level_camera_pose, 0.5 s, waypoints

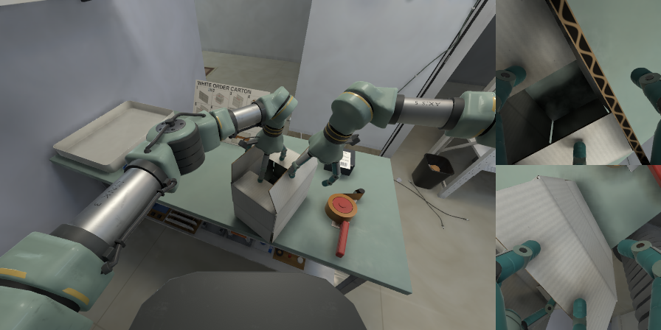R 183 437 400, -16 98 15, -18 12 -98, 99, tips 0 -57 147, 51 29 147, -48 30 147. L 55 496 491, -11 99 10, -77 -14 63, 131, tips 0 73 147, 65 -35 147, -64 -35 147. Base. Head 0 46. Camera 710, 0 72 69, 100 0 0
R546609350484598515482512402099t500500500i500500500m500500500 L514624373489599510423486563131t500500500i500500500m500500500 B500500500 E500500

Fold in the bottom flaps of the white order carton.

R540624356468591526480521404101t500498500m496498500 L514623372489599509423486563130i498496500m502497500 E501500
